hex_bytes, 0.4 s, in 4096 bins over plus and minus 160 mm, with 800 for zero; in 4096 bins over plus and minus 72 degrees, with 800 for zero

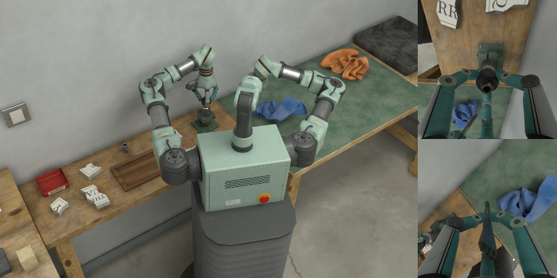R 198 1301 1600, -11 89 45, 76 37 -53, 7, tips 0 -11 146, 10 6 146, -10 6 146. L -8 1316 1549, 0 100 0, -92 0 40, 35, tips 0 25 146, 22 -12 146, -22 -14 146. Base. Camera 1478, 0 71 71, 100 0 0

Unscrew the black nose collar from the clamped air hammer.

800800800800800800FFF8008008008008008008008008008037F97F38027FE2D6DC38008008007F47F48007F880C80B800800800
